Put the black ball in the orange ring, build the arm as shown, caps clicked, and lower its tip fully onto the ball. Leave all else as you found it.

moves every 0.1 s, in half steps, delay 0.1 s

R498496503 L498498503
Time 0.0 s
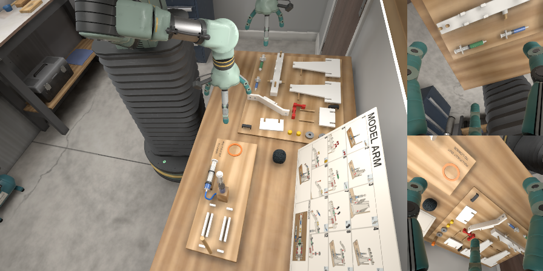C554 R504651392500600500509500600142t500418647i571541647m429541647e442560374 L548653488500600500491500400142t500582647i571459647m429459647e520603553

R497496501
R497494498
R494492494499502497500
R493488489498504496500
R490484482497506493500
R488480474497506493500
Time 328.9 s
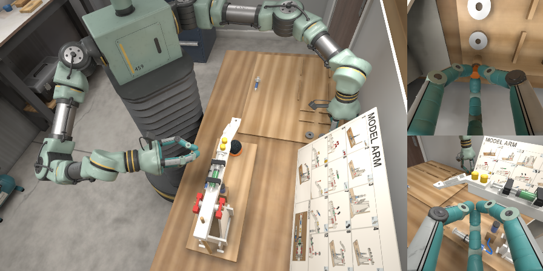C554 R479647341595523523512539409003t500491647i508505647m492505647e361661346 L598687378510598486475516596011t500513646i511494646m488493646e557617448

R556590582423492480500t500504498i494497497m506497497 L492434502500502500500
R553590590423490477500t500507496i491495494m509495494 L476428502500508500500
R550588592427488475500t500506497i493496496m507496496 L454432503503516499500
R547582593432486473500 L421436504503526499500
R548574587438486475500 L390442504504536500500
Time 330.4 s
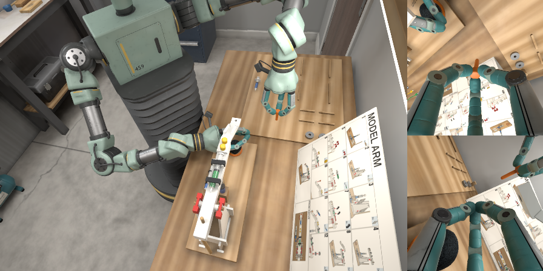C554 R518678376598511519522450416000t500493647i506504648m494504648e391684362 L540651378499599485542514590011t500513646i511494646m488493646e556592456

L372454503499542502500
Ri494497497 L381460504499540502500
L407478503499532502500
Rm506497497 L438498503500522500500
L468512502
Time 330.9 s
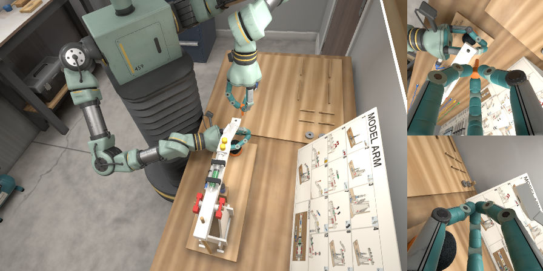C554 R518678375598511519522450416000t500493647i506504648m494504648e391684362 L512643379494599485569515571011t500513646i511494646m488493646e550585448

Rt500504498 L485516502
hold
L497504501499500502500
hold
hold
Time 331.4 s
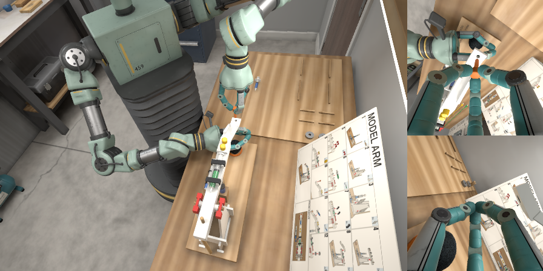C554 R518678375598511519522450416000t500493647i506504648m494504648e391684362 L510645379493599485571515569011t500513646i511494646m488493646e550586447

hold
hold
R499494502 L499500502501500498500
R498490503 L499504502
R498486503 L499506502503500499500
R496484502499500497500i495497497 L498508499503500499500
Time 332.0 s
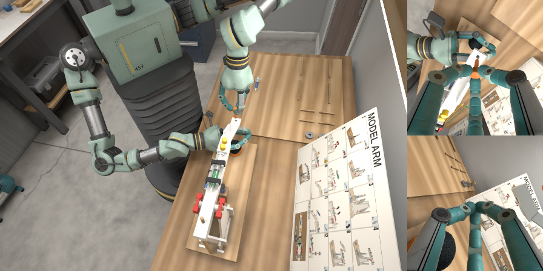C554 R518677376598511519522450416000t500493647i506504648m494504648e391684362 L510646379493599486571515569011t500513646i511494646m488493646e550586447

L498506499
R497492501 L497506501
R497496501500500500500m505497497 L499506502
R499496502 L498508503
L499510502
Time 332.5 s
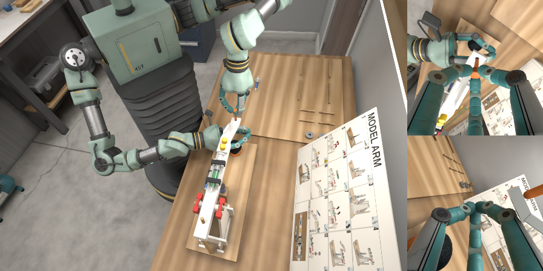C554 R518676375598510519521450416000t500493647i506504648m494504648e391684362 L510648378493599487571514569011t500513646i511494646m488493646e550587446

L497510501
L497512501
L496510502
L496506502
hold
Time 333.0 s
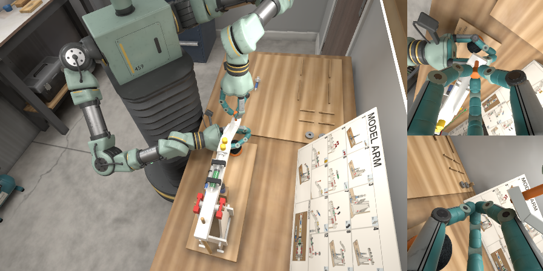C554 R518676375598510519521450416000t500493647i506504647m494504648e391684362 L510651378493599487571514569011t500513646i511494646m488493646e551589446

hold
L499498502
hold
Lt500494497i492504496m507504496
Lt500498499i497502499m503501499
Lt500501500i501500500m499500500
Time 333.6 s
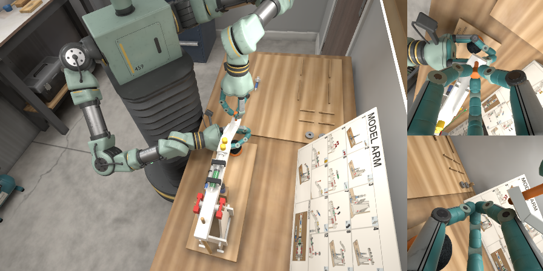C554 R518676375598510519521450416000t500493647i506504647m494504648e391684362 L510651378493599487571514569011t500513646i511494646m488493646e551589446

Lt500502500i502499500m498499500
Lt500503500i503498500m497498500
Lt500504500i504498500m496498500
Lt500504500i504497500m496498500
Lt500503500m497498500
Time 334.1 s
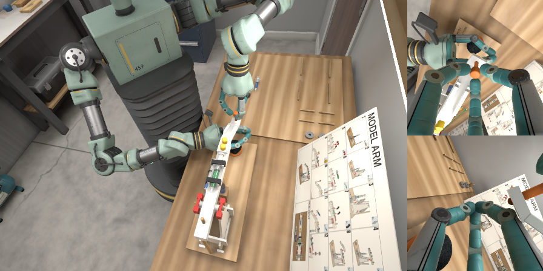C554 R518676375598510519521450416000t500493647i506504647m494504648e391684362 L510651379493599487571514569019t500518646i515492647m484491647e551589446

Lt500502500
hold
hold
hold
L497492501
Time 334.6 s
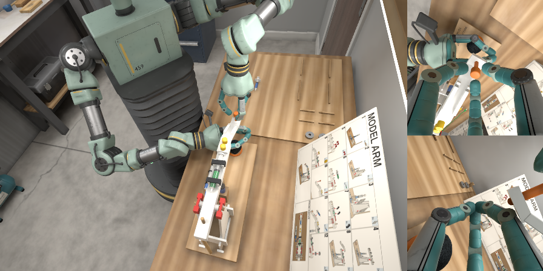C554 R518676375598510519521450416000t500493647i506504647m494504648e391684362 L510651378493599487571514569025t500520646i517490647m482490647e551589446

Ri496497497 L497486501
L497480501
L496478502501500498500t500496500i496502500m504502500
L497482501508500495500t500495500i495503500
Rm504497497 L496486500514500492500m505502500
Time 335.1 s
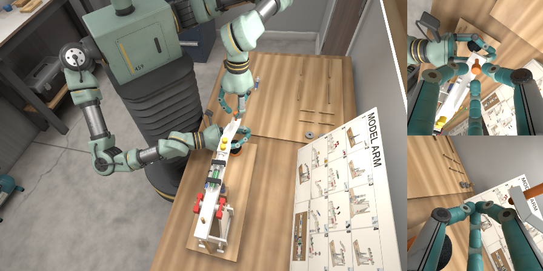C554 R518676375598510519521450416000t500493647i507504647m494504647e391684362 L510648379494599487571513569022t500519647i516490647m483491647e551588446

L495488497518500490500t500495500i495503500m505503500
L495488497518500490500t500495500i495503500m505503500
L496490500512500491500t500495500i495503500m505503500
Lt500495500i495503500m505503500
Lt500495500i495503500m505503500
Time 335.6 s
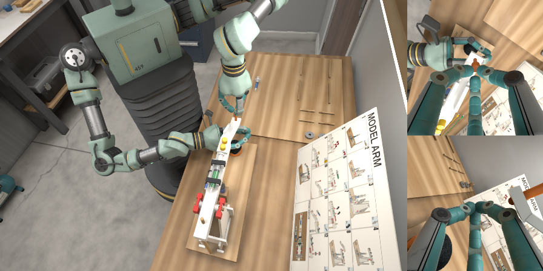C554 R518676375598510519521450416000t500493647i507504647m493504647e391684362 L510646378500600499571501570006t500511647i509495647m490494647e545583440

R498496503 Lt500495500i495503499m505503499
Rt500503498 Lt500495500m504503499
Lt500496498i493504496m506504497
Lt500495497m507504496
Rt500504498 L497498501i492505496
L497502501
L497506501
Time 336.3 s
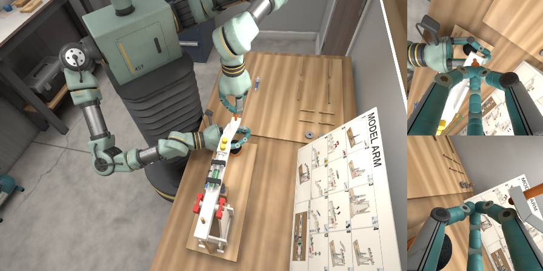C554 R518676375598510519521450416000t500492647i507503647m493503647e391684362 L510646378501600499571500570000t500507647i506496647m494496647e545582440

L499512502
L499514502t500495498i493504496
L499516502
L496516502
L498518503
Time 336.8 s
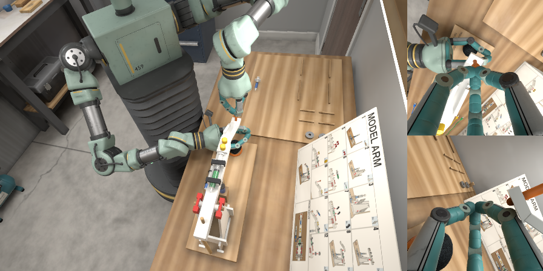C554 R518676375598510519521450416000t500492647i506503647m493503647e391684362 L510649378501600499571500570000t500508647i506497647m493496647e545584439

L498520503t500496498i494503497
L499520502
R499490502 L499520502
Rt500504498 L499520502502500501500m506503497
Ri497498497 L498522503m506503497
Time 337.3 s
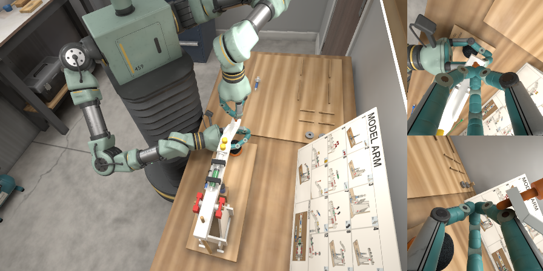C554 R518676375598510519521450416000t500492647i505503647m493503647e391684362 L510652378500600498571501570000t500508647i506497647m493497647e546586439

R496488502t500504498 L500522504
Rt500503498i497499497 L500520504
hold
Ri498499498
L499504502i494503497m505503497
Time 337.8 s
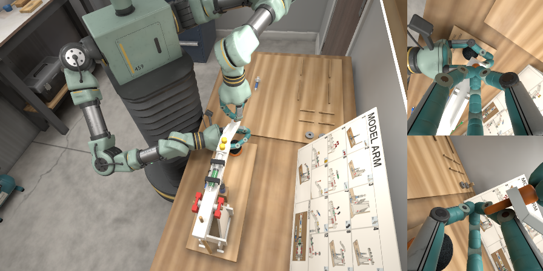C554 R518676376598510519521450416000t500491647i505503646m493503647e391684362 L510655378500600499571501570000t500508647i506497647m493497647e547587438

R497492501m505498497 L499498502
R497494501 L499494502
Rm504498497 L501488503t500497498
Rt500503498 L500474504
L498460503i495503497
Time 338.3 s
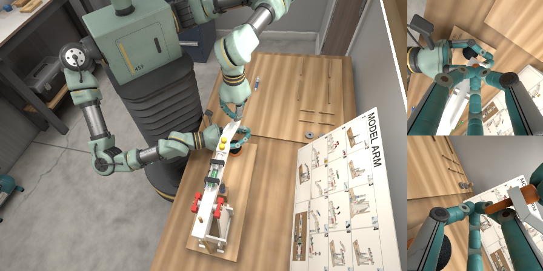C554 R518675375598509519521450416000t500492646i506503647m493503646e391684362 L510653378500600499571501570000t500508647i506496647m493496647e546586439

L496462502
hold
hold
Rm504498498
hold
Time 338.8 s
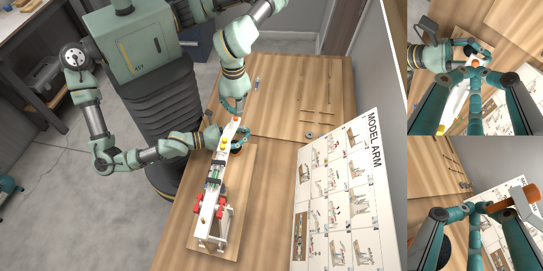C554 R518675375598510519521450416000t500492646i506503646m493503646e391684362 L510648378500600499571501570000t500508647i506497647m493497647e545584439

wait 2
R498500503t500503499
R496504502
R495508501
R488512500
R472512497e475502499
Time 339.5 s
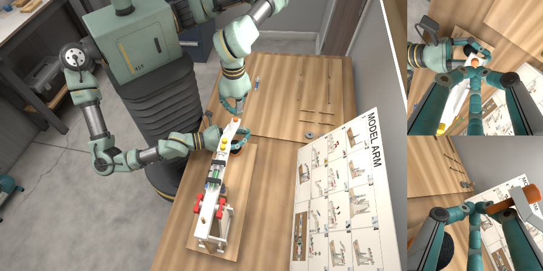C554 R518677375598510519521450416000t500492646i506503646m493503646e391684362 L510648378500600499571501570000t500508647i506497647m493497647e545584439

R452510495t500504498i496498498m505497498
R433504491
R424498487
R419496480499502502500
R415496470499504506500
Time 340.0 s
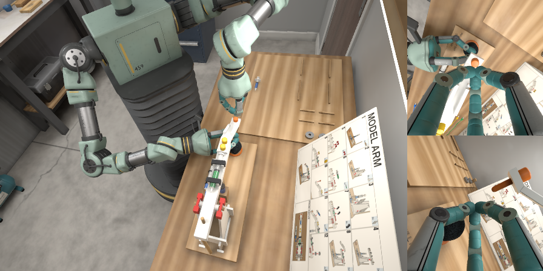C554 R506679373598510518521450416000t500492646i506504646m493503647e381684361 L510648378500600499571501570000t500508647i506497647m493497647e545584439

R409494450498508515500
R405492429498512522500 Lm505503497
R404492415498516527500
R405492409499516530500
R406492407498518531500
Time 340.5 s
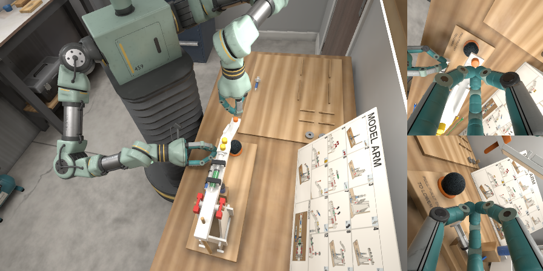C554 R486678359597524510521452415000t500492646i506504646m493503647e362676356 L510648378500600499571501570000t500508647i506497647m493497647e545584439

R409490406498518531500
R409492406496518530500
R409492406496518530500
R409492406496520530500
R411492407496520530500
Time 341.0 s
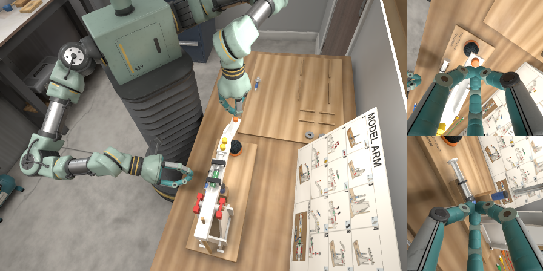C554 R466678338589545497520454413000t500492646i506504646m493503647e346660351 L509648378500600499571500570000t500508647i506497647m493497647e545584439

R411494407496520530500 L501498503t500497498
R413494411497520528500
R431494428497516524500
R450494451499512518500
R475496476
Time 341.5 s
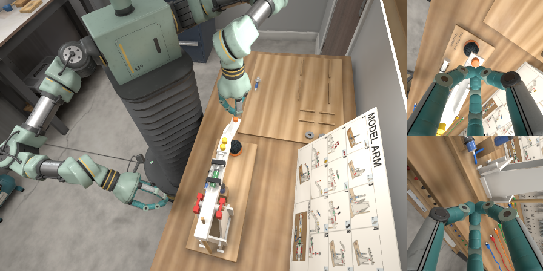C554 R449678318577562484517456412000t500492646i506504646m493503647e336647349 L509648378500600499571500570000t500508647i506497647m493497647e545584439

R489496491 Lm504503497
hold
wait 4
R502496504
R504496505
Ri495498498
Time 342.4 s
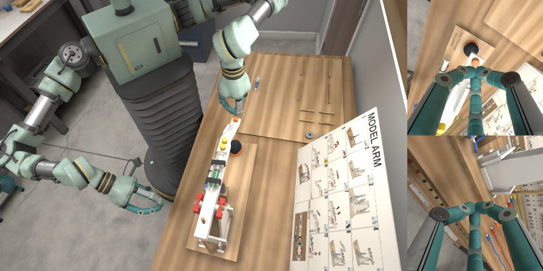C554 R446677316575564483517457411000t500492646i506504646m493503647e336645349 L509648378500600499571500570000t500508647i506497647m493497647e545584439

hold
hold
B499501501
B495508510
B486519526
B476531543
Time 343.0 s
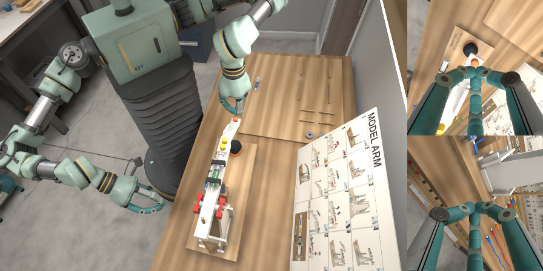C554 R448678317575564484517457411000t500492646i506504647m493503647e338645349 L510648379500600500571500571000t500508647i506497647m493497647e546584442

B469539554
B467542558
B469539554
R492502493 B476530542
B487517524
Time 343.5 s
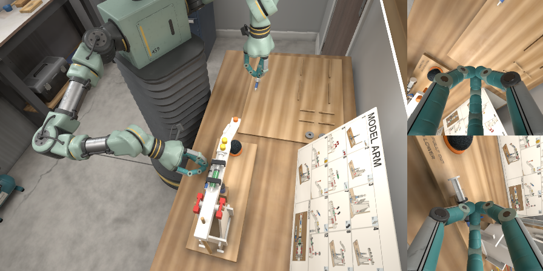C554 R484676350577564497534456417000t500492646i506504647m493503647e367645359 L533648424500600498556501583000t500508647i506497647m493497647e556584489

hold
hold
hold
Rt500505498
hold
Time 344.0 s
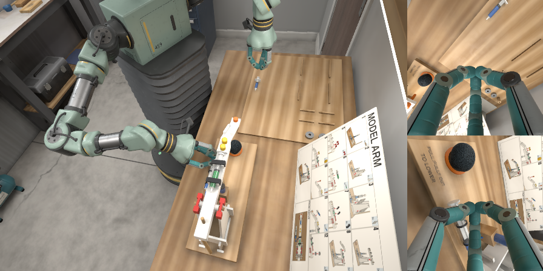C554 R489678354577564501537457417000t500492646i506504647m493503647e374645362 L535649429500600500553500585000t500508647i506497647m493497647e556584498

hold
hold
hold
hold
hold
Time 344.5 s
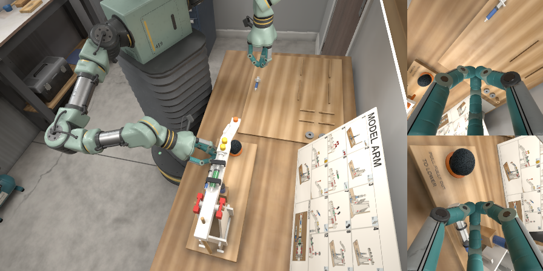C554 R489677356577564501537456418000t500492646i506504647m493503647e374645362 L536648431500600499553501585000t500508647i506497647m493497647e556584499

hold
hold
L501512514500502500500i496502497
L503532525500506500500t500502499i501499498m500500499
L506564545500512500500t500510500i510494500m492495500
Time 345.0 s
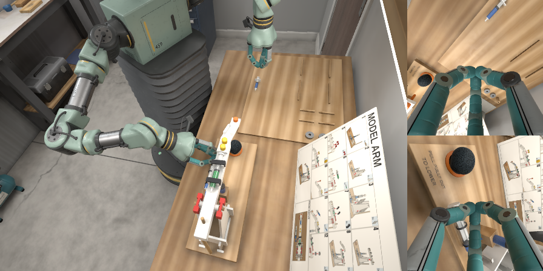C554 R489677356577564501537457418000t500492646i506504647m493503647e374645362 L536649431500600499553500585000t500508647i506497647m493497647e556584499

L509588563500518500500t500516500i515491500m486492500
L508604577500520500500
L508606580500522500500
L508608580500522500500t500502500
L508604577502520501500i501499500m499499500
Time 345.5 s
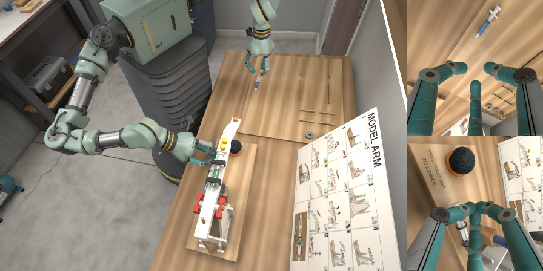C554 R489677356577564501537457418000t500492646i506504647m493503647e374645362 L538669445500600499564500577031t500524646i520488647m480489646e563598511

L506588564502516501500
L505562547500512500500
L502534527t500499500i499501500m501500500
hold
hold
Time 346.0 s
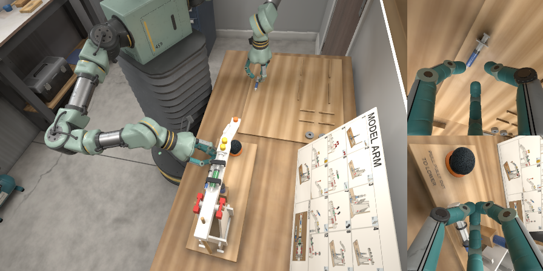C554 R489677356577564501537457418000t500492646i506504647m493503647e374645362 L539685456500600500572500570032t500524646i521488647m479489646e565605518

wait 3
L501498503
hold
hold
L499504502
L500510500500502500500
L498524499e502510489
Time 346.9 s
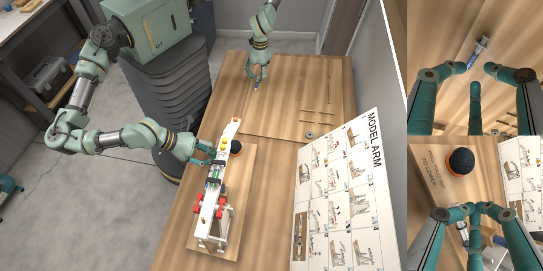C554 R489677356577564501537457418000t500492646i506504647m493503647e374645362 L539686456500600500572500570030t500523646i520489647m480489646e565606518

L498534499e500516481
L498538499
L497538501
L499532502
L499526502
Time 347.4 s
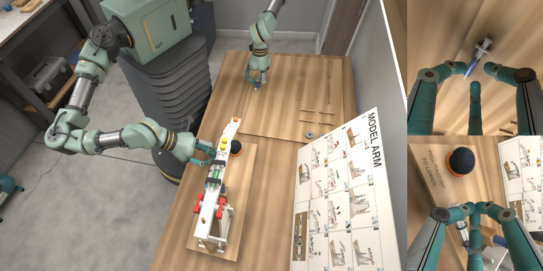C554 R489677356577564501537457418000t500492646i506504647m493503647e374645362 L539694456500600500572500569030t500523646i520489647m480489646e566610516

L499516502
L499508502
hold
L499500502
Lt500496500i496502500m503501500
Lm504502500
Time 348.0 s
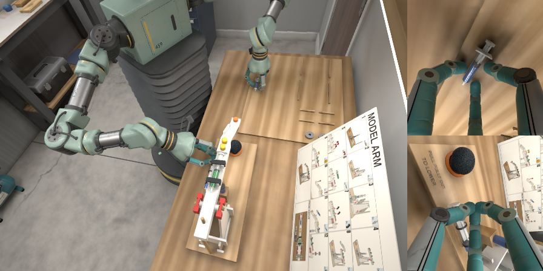C554 R489677356577564501537457418000t500492646i506504647m493503647e374645362 L539696456500600500572500569030t500523646i520489647m480489646e566612515

Lt500495500i496502500m504502500
Lt500496500i496503500m504502500
Lt500496500i496503500m504502500
Lt500496500i496503500m504502500
Lt500495500i500500499m505502500
Lt500495500m505503500
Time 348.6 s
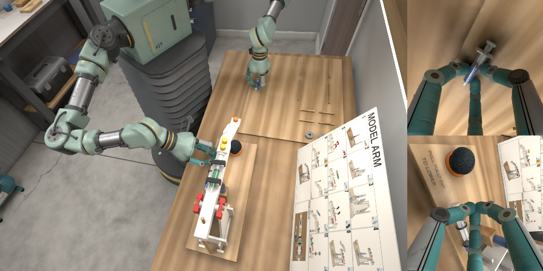C554 R489677356577564501537457418000t500492646i506504647m493503647e374645362 L539696456500600500572500569018t500517647i515492647m485492647e566612515

Lt500494499i500500499m506503499
Lt500494499m506503499
Lt500494500m506503500
Lt500495500m505503500
Lt500494499i498501499m506503499
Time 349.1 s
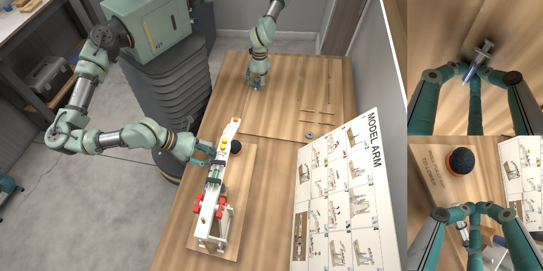C554 R489677356577564501537457418000t500492646i506504647m493503647e374645362 L539696456500600500572500569011t500510647i517490647m491495647e566612515

Lt500497498i495503498m505502497
Lt500495496i492505496m507503495
Lt500496497
Li493504497m505502497
Lt500497499m504502498
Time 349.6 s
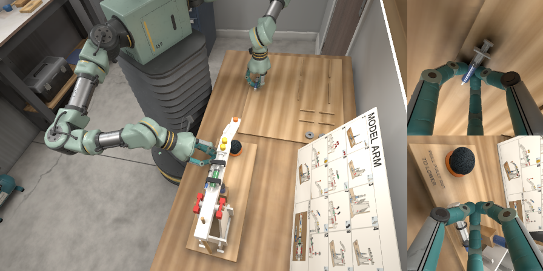C554 R489677356577564501537457418000t500492646i506504647m493503647e374645362 L539696456500600500572500569008t500508646i517490647m493497646e566612515

hold
hold
R496480502503500495500 L499494502
R492458505505498487500 L499488502
R484422507512496477500 L499476502
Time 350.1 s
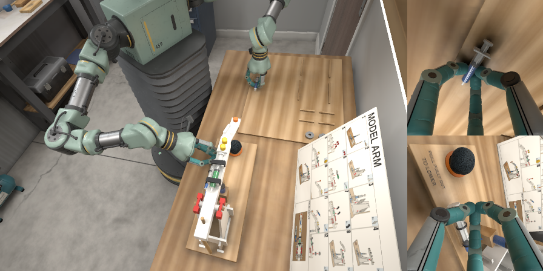C554 R489677356577564501537457418000t500492646i506504647m493503647e373645362 L539696456500600500572500569008t500508647i517489647m493497647e566612515

R479394508516494465500 L499462502
R476378509518494462500 L497448498
R477380507518494462500 L493436491497500501500
R481400508517496468500 L487432471493500503500
R487426506514496476500 L481432447488500504500
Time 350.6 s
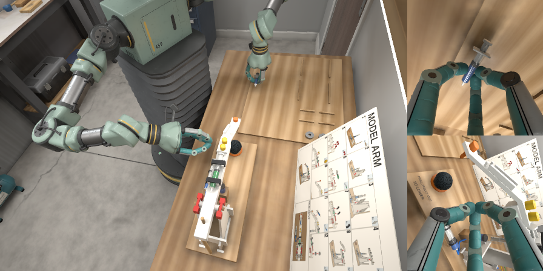C554 R485656357589544510530459414000t500492646i506504647m493504647e364641364 L538688455500600499572500569008t500508647i517489647m493497647e566607516

R492456505 L470432417483500506500e491472453
L464432397477500507500
L460432388474500508500
L458436387474502508500
L456436386474502508500
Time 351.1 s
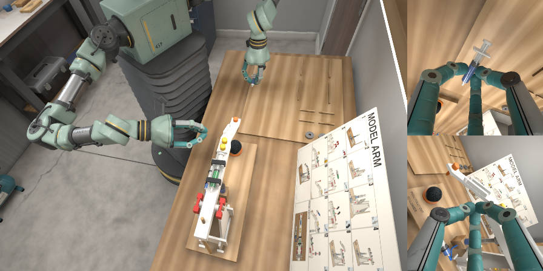C554 R484646358593534514527461412000t500492646i506504647m493504647e362640365 L532673434495599485572514568008t500508647i517489647m493497647e563601505

L456434383473500507500
L457432381472500509500
L457430381472500509500e473490428
L458432384473500507500
L460434388473500507500
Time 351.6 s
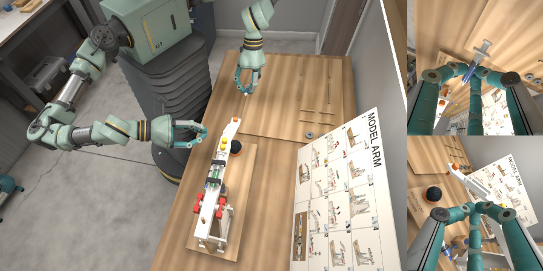C554 R484646358593534514527461412000t500492646i506504647m493504647e362640365 L523660410490594468571529564008t500508647i517489647m493497647e560600493

L458434387473500507500
L459434385472500509500t500496498i494505497m505501497
L459434385474500508500i493505497m506502497
L461438390474500508500
L462446396475500506500
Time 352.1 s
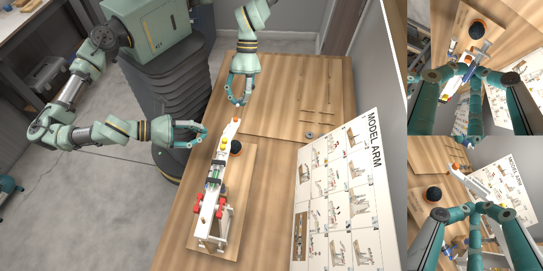C554 R484646358593534514527461412000t500492646i506504647m493504647e362640365 L514645381485585449569546556008t500508647i517490647m493497646e550599474

Rt500504498 L466458408478500506500
L474480434484500504500
L485502463489500503500
L494516487m505502497
L499518497i494504498m504501498
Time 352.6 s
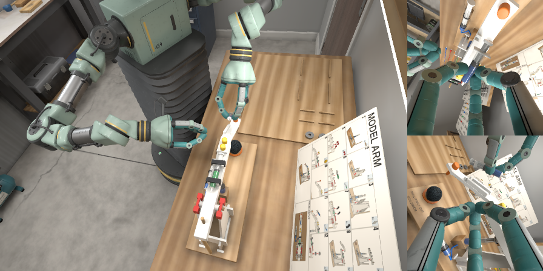C554 R484646358593534514527461412000t500492646i506504647m493504647e362640365 L508639365482578440567554550008t500508647i517490647m493497646e545601466

L499512502497500501500
R501496503 Lt500497499
hold
hold
hold
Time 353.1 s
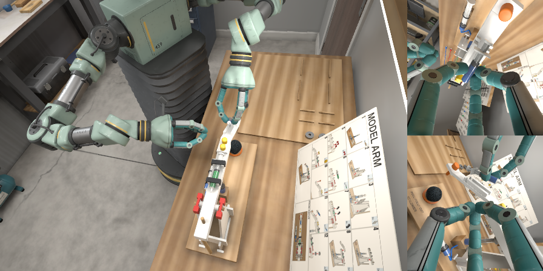C554 R484646358593534514528461412000t500492646i506504647m493504647e362640365 L508642364482577438567556549008t500508647i518490647m493497646e545603466

hold
hold
L501498505
L500498507
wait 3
L500500500502502501500
